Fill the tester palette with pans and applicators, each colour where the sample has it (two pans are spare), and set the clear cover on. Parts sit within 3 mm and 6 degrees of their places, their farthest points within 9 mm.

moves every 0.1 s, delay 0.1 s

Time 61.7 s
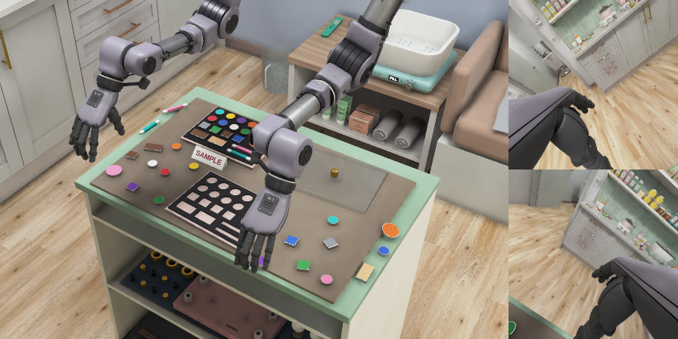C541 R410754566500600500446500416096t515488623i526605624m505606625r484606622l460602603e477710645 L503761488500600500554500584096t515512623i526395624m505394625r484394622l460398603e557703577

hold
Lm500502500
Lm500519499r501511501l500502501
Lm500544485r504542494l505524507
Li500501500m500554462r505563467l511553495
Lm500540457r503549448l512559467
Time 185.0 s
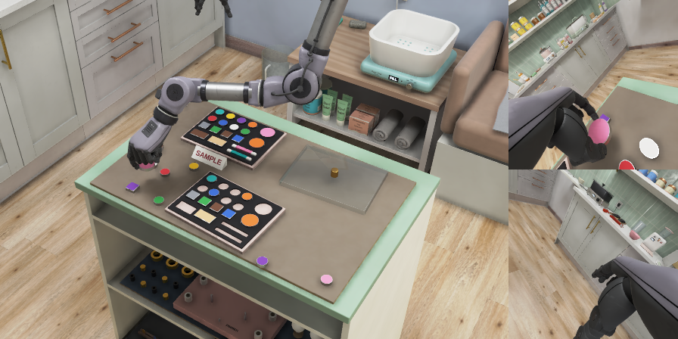C541 R465781788500600500403500523096t515488623i526605624m505606625r484606622l460602603e563737752 L437786583499600500574501567025t515481624i523427626m505455565r488458557l472461552e538735599

L550501480500480499500
L549501480500480499500
L550501480500480500500
L550501481500481500500
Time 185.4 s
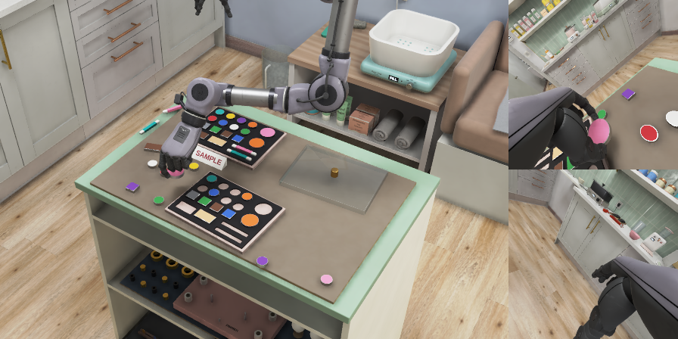C541 R465780788500600500403500523096t515488623i526605624m505606625r484606622l460602603e563737752 L455786576500600500555500583025t515481624i523427626m505455565r488458557l472461552e553734591

L551501481500481499500
L551500480500480499500
L549500480500480499500
L550501480500480500500
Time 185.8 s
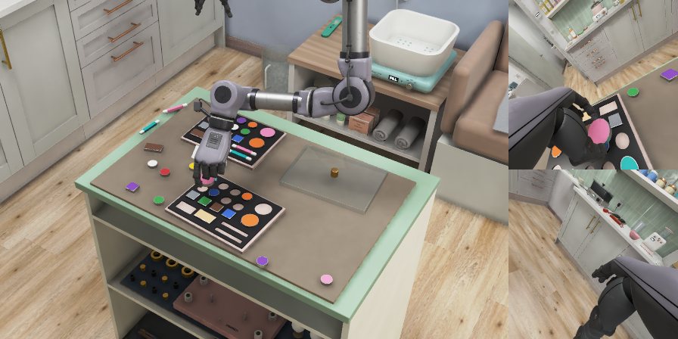C541 R465780788500600500403500523096t515488623i526605624m505606625r484606622l460602603e563737752 L476786569499600500530501595025t515481624i523427626m505455565r488458557l472461552e567728582

L550502481500481500500
L551503481500481499500
L547506482501482499500
L542510483501483499500
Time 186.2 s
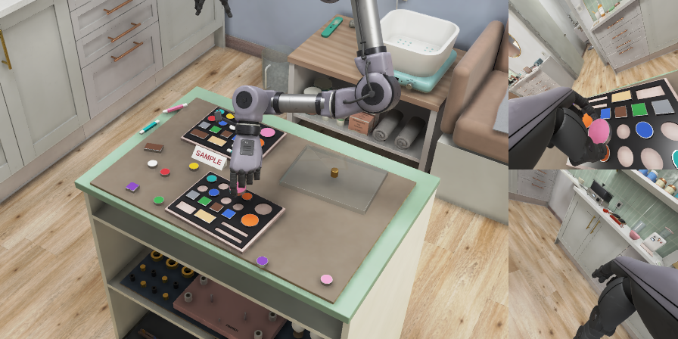C541 R465781788500600500403500523096t515488623i526605624m505606625r484606622l460602603e563737752 L499787561499600500501500600025t515481624i523427626m505455565r488458557l472461552e578719572

L532515487500487499500
L519517493500493500500
L508514498500497500500
L503510499
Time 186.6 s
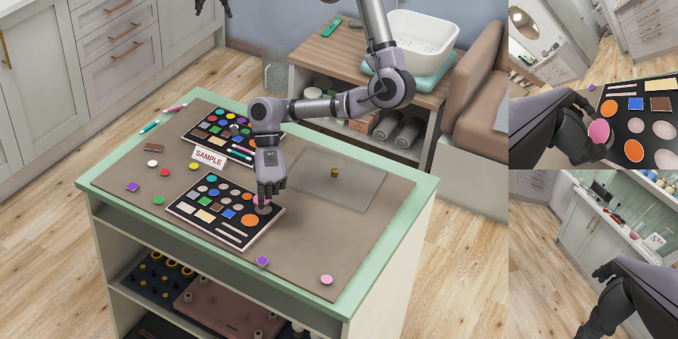C541 R465780788500600500403500523096t515488623i526605624m505606625r484606622l460602603e563737752 L508793557499600500488500599025t515481624i523427626m505455565r488458557l472461552e582716571

L499506499
L499504500
hold
hold
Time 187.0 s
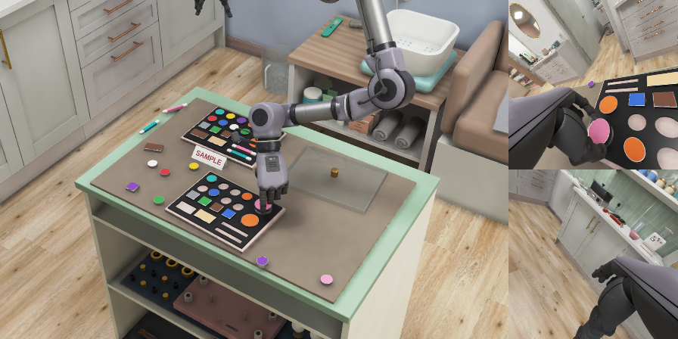C541 R465780788500600500403500523096t515488623i526605624m505606625r484606622l460602603e563737752 L508795557500600500488500599025t515481624i523427626m505455565r488458557l472461552e582718572

hold
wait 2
L500501500
L501502499
L501503499
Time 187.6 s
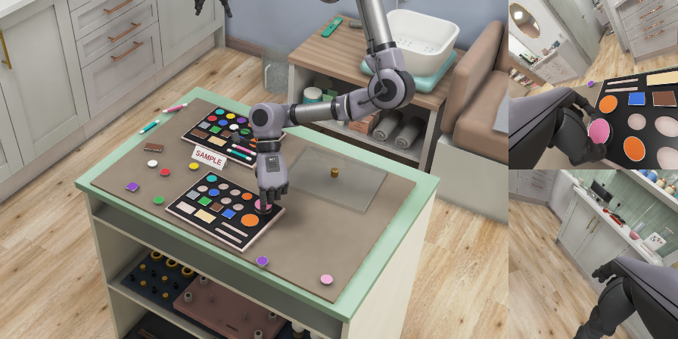C541 R465781788500600500403500523096t515488623i526605624m505606625r484606622l460602603e563737752 L508795557500600500488500599025t515481624i523427626m505455565r488458557l472461552e582718573

L501504500t501494499i499506499
L500504500t500498500i500502500
Lt500501500i500499500
hold
